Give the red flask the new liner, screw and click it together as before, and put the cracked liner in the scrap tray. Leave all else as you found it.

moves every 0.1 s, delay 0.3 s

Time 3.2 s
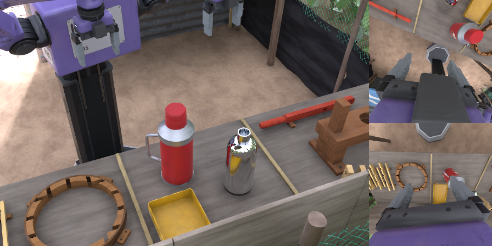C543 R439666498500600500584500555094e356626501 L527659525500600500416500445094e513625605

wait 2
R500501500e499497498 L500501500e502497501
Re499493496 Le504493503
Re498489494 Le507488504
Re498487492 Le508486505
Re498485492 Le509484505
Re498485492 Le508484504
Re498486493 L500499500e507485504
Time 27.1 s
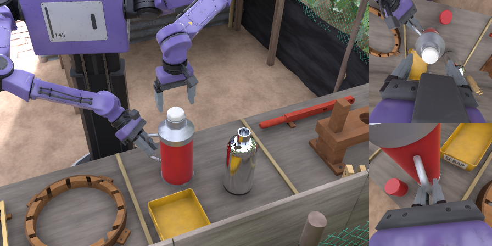C543 R473751488567567469458500409014e357685508 L492698484500600500593500536086e530639559

L500511500e502507498
L500522500e503511497
L500530500
L500532500
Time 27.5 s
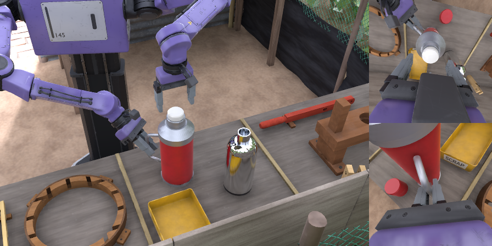C543 R473751488567567469458500409014e357685508 L492699484500600500593500536086e530640559

L500529500
L500523500
L500516500
L500510501
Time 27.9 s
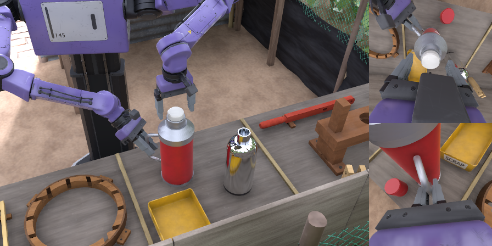C543 R473751488567567469458500409014e357685508 L492708484500600500593500536086e531643557

L499506500
hold
hold
L500500500
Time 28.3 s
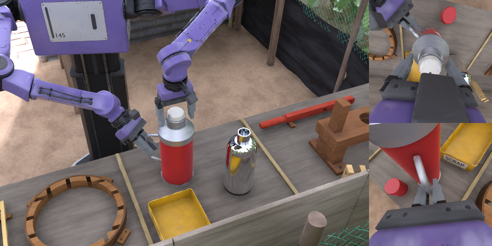C543 R473751488567567469458500409014e357685508 L492713484500600500593500536086e531644557

L500500501500500500460
L500500501500500500460
L500500500500500500460
L500500500500500500490
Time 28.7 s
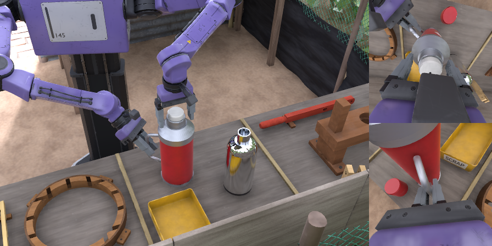C543 R473751488567567469458500409014e357685508 L492714484500600500593500536083e531645557

L500500500500500500490
L500500500500500500490
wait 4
L500500500500495500500
L500500500500489500500
L500499500500480500500
L500499500500470500500
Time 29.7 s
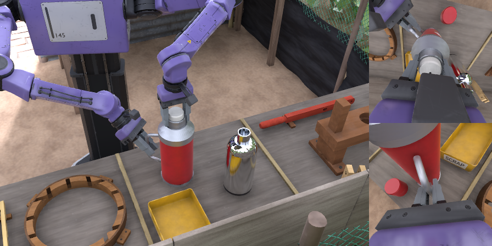C543 R473751488567567469458500409014e357685508 L492714484500600500593500536057e531645557

L500499500500459500500e497493499
L500499499500449500500
L500499499500440500500
L500499499500435500500
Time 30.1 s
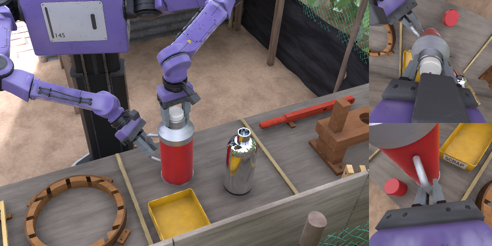C543 R473751487567567469459500409014e357685508 L492714484500600500585500553057e531643557

L499499500500432500500e492484498
L499499500500431500500
L499499500500430500500
L499499500500430500500e488479498
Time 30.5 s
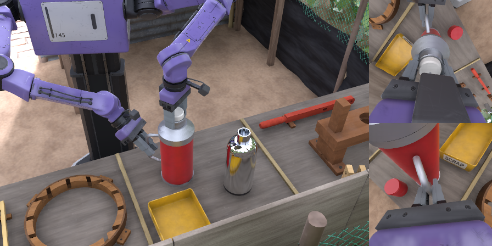C543 R473751488567567469458500409014e357685508 L492714484500600500536500593057e529638557

L499499500500430500500
L499499500500430500500
L499499500500430500500e483476498
L499500500500430500500
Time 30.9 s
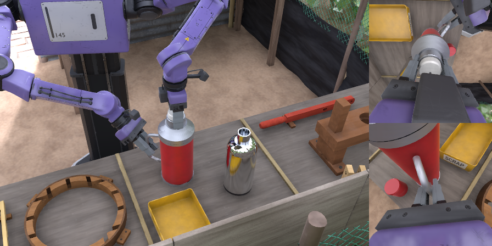C543 R473751488567567469458500409014e357685508 L492713484500600500461500592057e525632556

L500500499500430500500
L500500499500430501500e476475496
L500500500500430500500
L499500500500430500500e472476496
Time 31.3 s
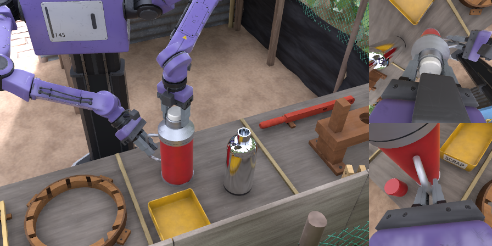C543 R473751488567567469458500409014e357685508 L492713484500600500408500539057e519624555

L499500500500430500500
L499500500500430500500
L499500500500430500500e466479493
L499500499500432500500
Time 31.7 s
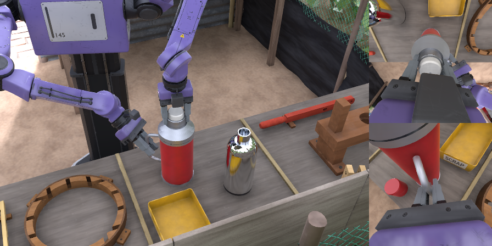C543 R473751488567567469458500409014e357685508 L492713484500600500407500463057e510616554

L500500499500437500500
L500500500500446500500
L500500500500458500500
L500500500500470500500e484494497
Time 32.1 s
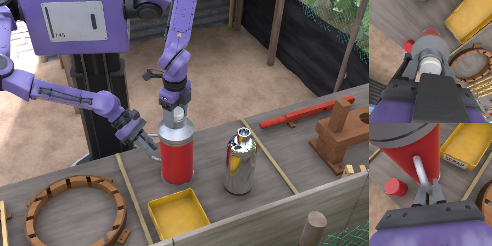C543 R473751488567567469458500409014e357685508 L492713484500600500458500409057e499610552

L500500500500481499500
L499500500500489499515
L500500500500494499500
hold
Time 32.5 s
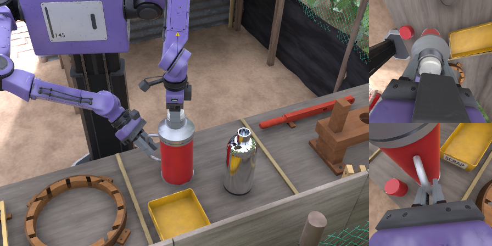C543 R473751488567567469458500409014e357685508 L492713484500600500504500400057e493607551

L500500500
L500500500500501500500
L500500500500508500500
L500500500500517500500
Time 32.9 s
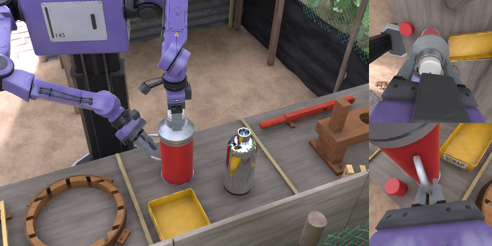C543 R473751488567567469458500409014e357685508 L492713484500600500511500401072e492607551

L500500500500531500500e520506505
L500499500500544500500
L500499501500556500500
L500499501500563500500e536517508
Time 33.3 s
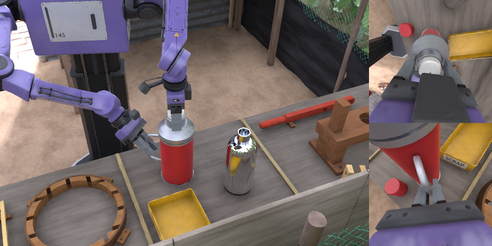C543 R473751488567567469458500409014e357685508 L492713484500600500501500400072e494608551

L499500501500567500500
L499500500500568500500
L500500500500569500500e534524506
L500500500500569500500
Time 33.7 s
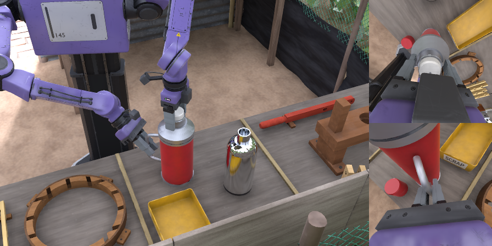C543 R473751488567567469458500409014e357685508 L492713484500600500444500417072e505612553

L500500500500569500500e531528505
L500500500500569500500
L500500500500569500500
L500499500500569500500e523527504
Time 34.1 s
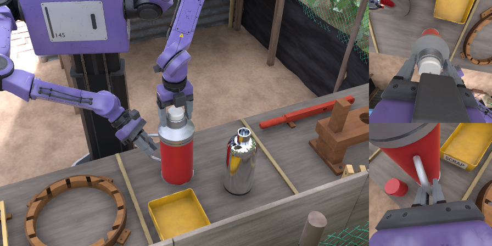C543 R473751488567567469458500409014e357685508 L492713484500600500402500480072e515620555

L500500500500569500500
L500500500500569500500
L500500501500569500500
L500500501500570500500e514523502
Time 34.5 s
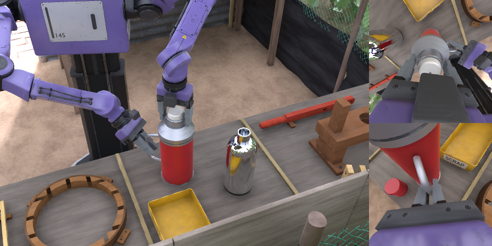C543 R473751488567567469458500409014e357685508 L492713484500600500415500553072e523628556

L500499501500570500500
L500500500500570500500
L500500500500569500500
L500500500500569500500e509519501
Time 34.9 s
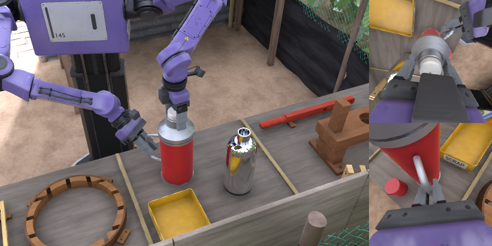C543 R473751488567567469458500409014e357685508 L492713484500600500477500597072e527636556

L500500500500569500500
L500500500500570500500
L500500500499570500500
L499499500500570500500
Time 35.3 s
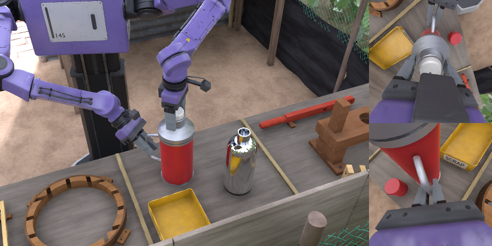C543 R473751488567567469458500409014e357685508 L492713484500600501551499586072e530641556

L499500501500569500500
L500500500500568500500
L500500500500561500500e505513501
L500500500500553500500
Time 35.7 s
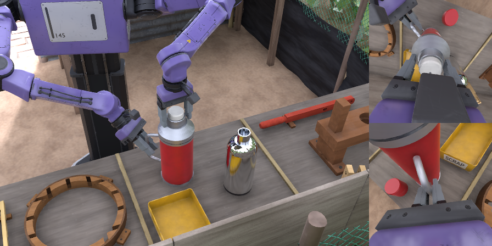C543 R473751488567567469458500409014e357685508 L492713484500600500597500526072e531645556

L500500500500538500500
L500500501500526500500
hold
hold
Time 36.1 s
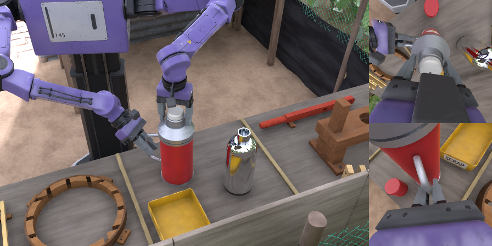C543 R473751488567567469458500409014e357685508 L492713484501600500592499461072e533649556

hold
hold
L500500500500500500460
L500500500500500500460
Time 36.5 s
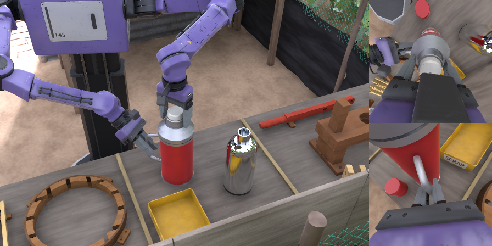C543 R473751488567567469458500409014e357685508 L492713484501600500584499446072e533649557

L500500500500500500460
L500500500500500500490
L500500500500500500490
L500500500500500500490
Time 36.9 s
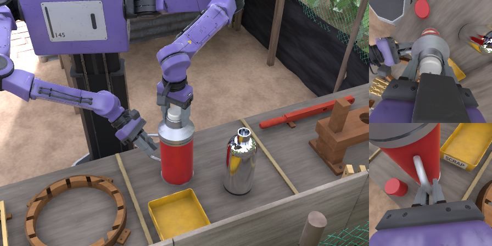C543 R473751488567567469458500409014e357685508 L492713484500600500584500446057e533649557

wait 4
L500500500500492500500
L500500500500481500500
L500500500500467500500
L500499500500455500500
L500499500500444500500
L500499500500437500500e497491500
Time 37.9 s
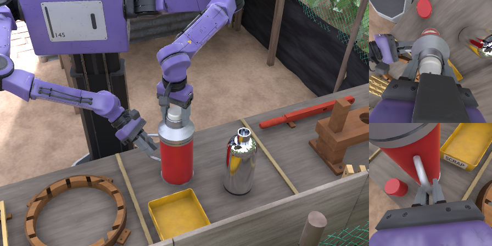C543 R473751488567567469458500409014e357685508 L492713484501600500592500461057e533648557

L500499500500433500500
L500499500500432500500
L499499500500432500500
L499499500500432500500
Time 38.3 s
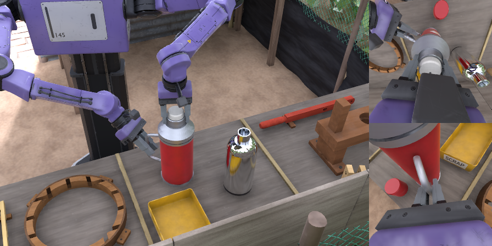C543 R473751488567567469458500409014e357685508 L492713484500600500597499524057e532645557

L499499500500432500500e495486501
L499499500499431500500
L499500500499431500500
L499500500499431500500e492483500
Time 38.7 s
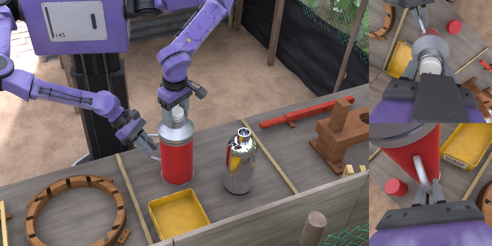C543 R473751488567567469458500409014e357685508 L492713484500600501554499584057e530640557

L499500500500432500500
L499500499500432500500
L499500499500432500500e488480499
L499500500499431500500
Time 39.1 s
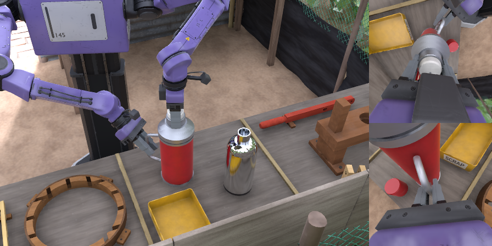C543 R473751488567567469458500409014e357685508 L492713484500600501481500598057e527635557

L499500500500431500500
L500500499500431500500e481476498
L500500499500431500500
L499500499500431500500e477475496
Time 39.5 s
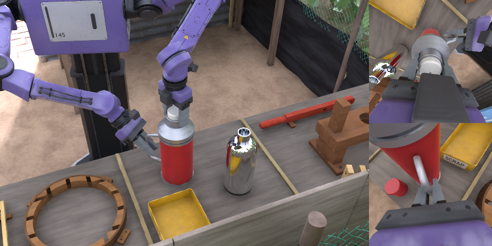C543 R473751488567567469458500409014e357685508 L492713484500600500419500559057e523628556

L499500499500431500500
L500500499500432500500e472475495
L500500500500432500500
L500500500500432500500e468478494
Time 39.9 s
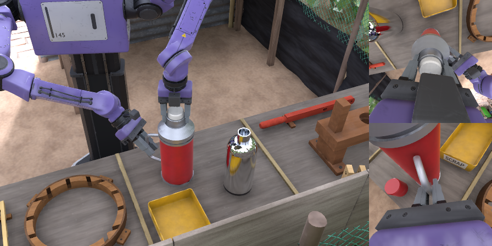C543 R473751488567567469458500409014e357685508 L492713484500600500401500487057e516620555

L500500499500431500500
L500500499500432500500e465481493
L500500499500438500500
L500500499500446499500
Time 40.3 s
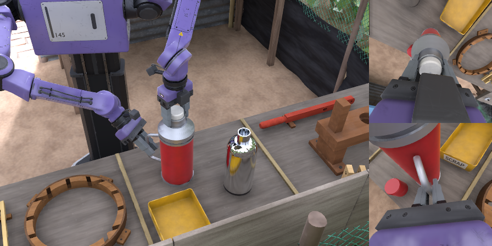C543 R473751488567567469458500409014e357685508 L492712484499600500437499422057e505612554

L500500499500458499500
L500500500500470499500e484494496
L500499500500483500500
L500497500500492500500
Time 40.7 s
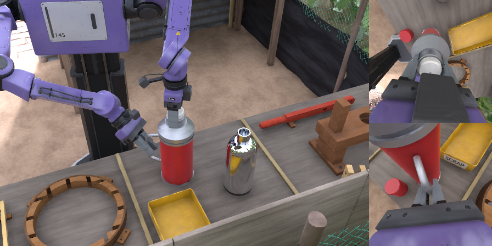C543 R473751488567567469458500409014e357685508 L492712484500600500495500400057e495608552

L501496500
L500495500
L500496500
hold
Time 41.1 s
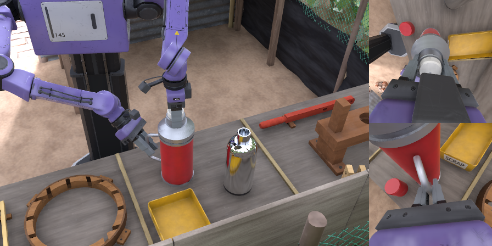C543 R473751488567567469458500409014e357685508 L492712484500600500511500401057e493607552

hold
hold
L500493500
L500485500500501500500
L500471500500503500500
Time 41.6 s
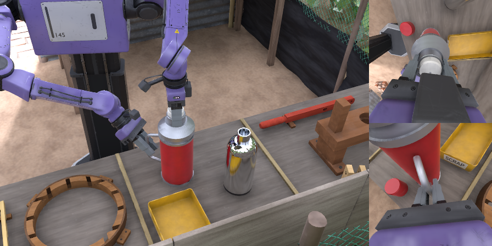C543 R473751488567567469458500409014e357685508 L492711484500600500511500401057e493606552

L500460501500504500500
L503458503500505500500
L509462507500505500500
L520474514500505500500e512497525
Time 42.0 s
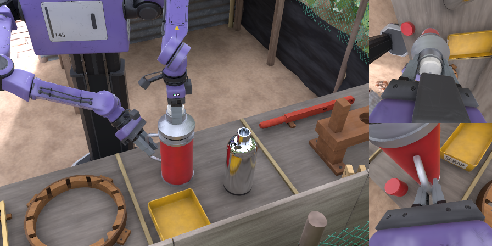C543 R473751488567567469458500409014e357685508 L492706484500600500509500400057e493605555

L529485522501506500500e507495524
L539495530501506500500e477487516
L548501536501507500500e456483507
L551510537500507500500e457487499
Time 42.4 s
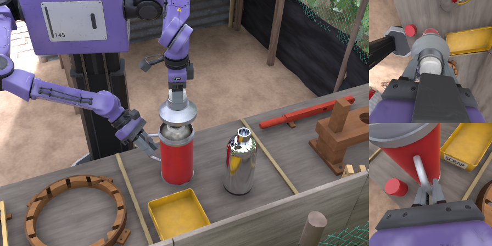C543 R473751488567567469458500409014e357685508 L495694486500600499503499400057e495602563

L551522535499508499500e481496496
L545538532500509499500e500503489
L538552527500509499500e515509483
L528561521500509499500
